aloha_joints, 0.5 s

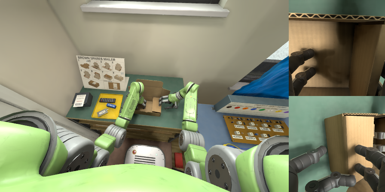R joints 7 -10 51 61 161 138 43, 474 -113 74, -7 55 -83, 8 84 54, 46, tips 18 -24 147, 18 38 147, -18 39 146, -18 20 117. L joints -15 -4 34 74 131 132 55, 476 96 18, 0 1 -100, 2 100 1, 75, tips 18 46 147, 18 -46 147, -18 -46 147, -18 46 147. Torso joints 695. Base. Head 6 57. Camera 98 7 769, 54 5 -84, 10 -99 0
[-0.256, -0.062, 0.589, 1.298, 2.287, 2.305, 0.957, 0.60, 0.018, 0.046, 0.147, 0.018, -0.046, 0.147, -0.018, -0.046, 0.147, -0.018, 0.046, 0.147, 0.127, -0.171, 0.889, 1.069, 2.816, 2.416, 0.746, 0.37, 0.018, -0.024, 0.147, 0.018, 0.038, 0.147, -0.018, 0.039, 0.146, -0.018, 0.020, 0.117, 0.695, 0.000, 0.000, 0.000, 0.100, 0.998]

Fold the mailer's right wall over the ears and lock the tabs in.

[-0.271, -0.054, 0.572, 1.283, 2.273, 2.285, 0.983, 0.64, 0.018, 0.046, 0.147, 0.018, -0.051, 0.147, -0.018, -0.050, 0.147, -0.018, 0.046, 0.147, 0.050, -0.163, 0.867, 1.098, 2.832, 2.367, 0.851, 0.37, 0.018, -0.024, 0.147, 0.018, 0.038, 0.147, -0.018, 0.034, 0.147, -0.018, 0.023, 0.106, 0.695, 0.000, 0.000, 0.000, 0.099, 0.998]
